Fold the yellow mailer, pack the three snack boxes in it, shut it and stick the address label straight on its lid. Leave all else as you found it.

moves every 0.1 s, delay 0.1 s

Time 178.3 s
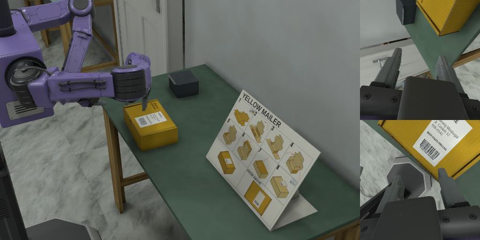C534 R447729618488595529594520473060e456651523 L417729639556546569454587480060e398648663

hold
hold
hold
hold
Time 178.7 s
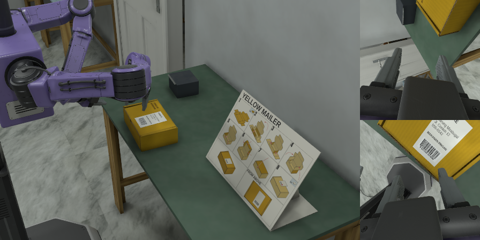C534 R447729618488595529594520473060e456651523 L417729639556545569454587480060e398648663

hold
hold
hold
hold
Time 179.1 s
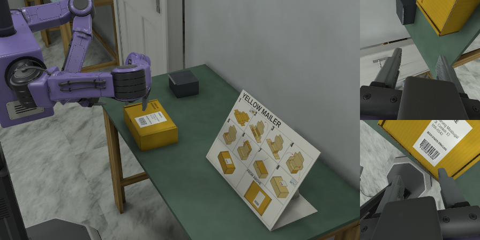C534 R447729618488595529594520473060e456651523 L417729639556546569454587480060e398648663

done
